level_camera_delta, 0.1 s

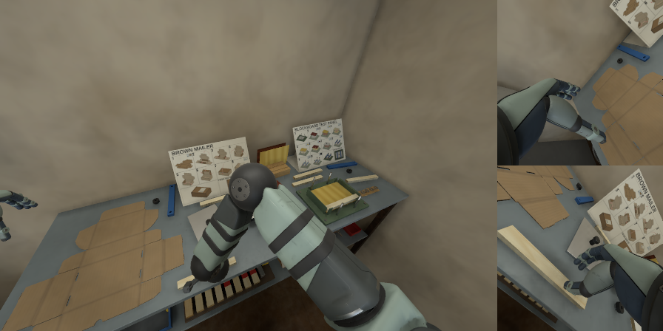R -133 655 272, 1 100 0, -39 0 92, 34, tips 13 16 104, 20 63 106, 5 62 106, -8 34 55. L -572 359 249, 0 100 0, 38 0 -93, 81, tips 13 10 103, 18 -89 104, 3 -89 105, -11 -90 102. Base. Head -22 37. Camera 716, 0 60 80, 100 0 0

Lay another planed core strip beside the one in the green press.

R490502496500500500501t500500500i500500500m500500500r500500500 L500500500 B500500500
